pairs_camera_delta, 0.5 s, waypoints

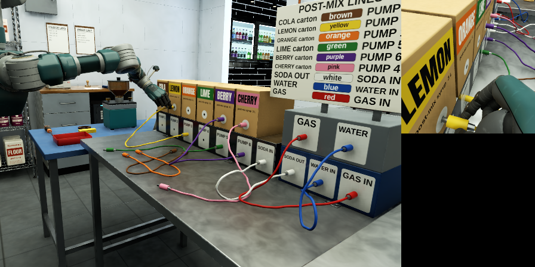R -164 -136 1462, 43 75 50, 58 19 -79, 4, tips 17 33 125, 18 59 126, 7 45 63, -10 43 56, -22 42 50. Base. Camera 1195, 3 -97 -23

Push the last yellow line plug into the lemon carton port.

position x=+7 y=-2 z=+7 rotation rx=-0.1 ry=+1.8 rz=+0.5 grip=-4 thumb thumb_x=+5 thumb_y=+42 thumb_z=-23 index index_x=+8 index_y=-42 index_z=-27 middle middle_x=+0 middle_y=-1 middle_z=+1 ring ring_x=-1 ring_y=+0 ring_z=+0 little little_x=+1 little_y=-1 little_z=+1 | base forward=+0 left=+0 turn_left=+0.0
